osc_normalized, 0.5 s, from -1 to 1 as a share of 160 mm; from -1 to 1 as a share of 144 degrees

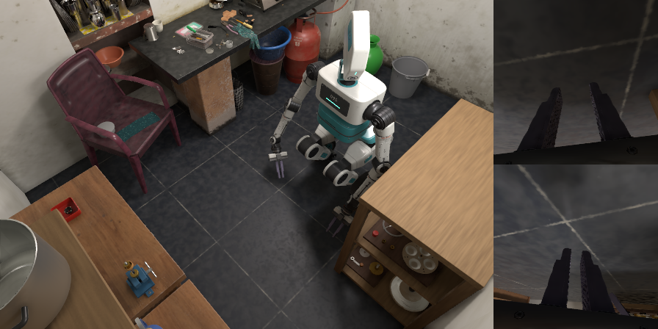R 314 -196 96, 29 66 -70, -91 41 0, 14. L 316 319 57, 61 6 -79, -10 99 -1, 40. Base. Camera 1229 891 2040, -32 -53 -79, -82 57 -5

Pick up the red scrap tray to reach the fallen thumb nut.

[-0.005, -0.001, -0.001, 0.000, 0.000, 0.000, 0.78, 0.008, -0.005, 0.002, 0.000, 0.000, 0.000, 0.38, -0.185, -0.012, 0.055]
